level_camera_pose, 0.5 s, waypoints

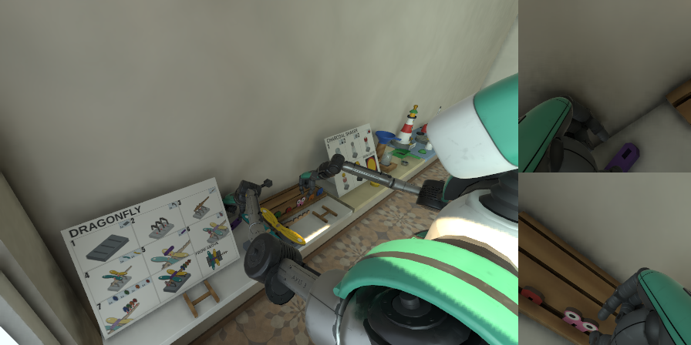R 233 614 857, 0 100 1, -63 0 78, 5, tips 15 32 125, 16 61 125, 6 44 75, -10 40 66, -21 39 60. L -64 650 743, 1 100 3, 63 1 -78, 19, tips 15 -23 124, 15 -71 125, 7 -44 74, -10 -40 66, -21 -39 60. Base. Camera 1498, 2 51 86, 100 -4 0
R558654464500600501437500578005t500500500i500500500m500500500r500500500l500500500 L484662436501600503563501422019t500500500i500500500m500500500r500500500l500500500 B500500500

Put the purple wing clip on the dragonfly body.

R558654464500600501438499578005t500500499i499500500 L484666435512598517580501441020i500498499m500501499l499500499
